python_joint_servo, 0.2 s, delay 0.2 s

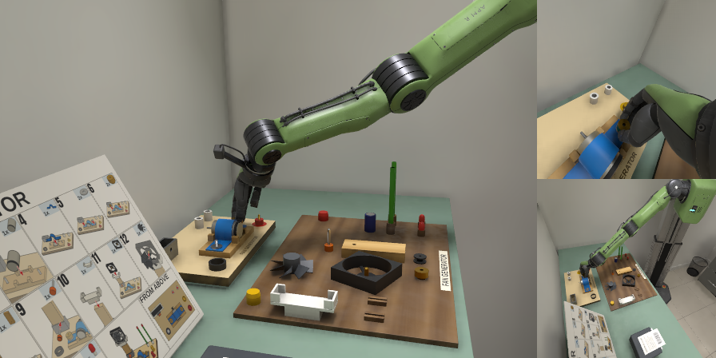R joints 25 43 37 -75 118, 380 -685 58, 17 -17 -97, -73 -69 -1, 16, tips 14 31 124, 23 63 125, 6 60 124, -10 43 56. Torso joints 858. Base. Camera 1095 57 428, -71 -65 -27, -67 75 -3
arm.servo_j([0.442, 0.758, 0.654, -1.303, 2.057])
arm.gripper.move(0.016)
arm.move_thumb(0.014, 0.031, 0.124)
arm.move_index(0.023, 0.063, 0.125)
arm.move_middle(0.006, 0.060, 0.124)
arm.move_ring(-0.010, 0.043, 0.056)
torso.move(0.858)
base.move(0.000, 0.000, 0.000)

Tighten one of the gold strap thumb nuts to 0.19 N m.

arm.servo_j([0.462, 0.760, 0.625, -1.288, 1.987])
arm.gripper.move(0.026)
arm.move_thumb(0.014, 0.024, 0.124)
arm.move_index(0.024, 0.068, 0.125)
arm.move_middle(0.006, 0.067, 0.124)
arm.move_ring(-0.010, 0.042, 0.056)
